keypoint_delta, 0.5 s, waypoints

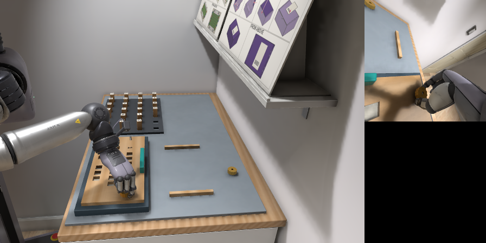R -129 500 564, 0 100 0, 67 0 -74, 10, tips 9 23 104, 13 55 105, 6 36 56, -8 34 50. Base. Camera 552, 1 47 88, 100 -3 0

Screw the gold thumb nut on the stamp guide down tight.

R499499500508501492494501507t509529487i505471485m500500497r500501497 B500500500
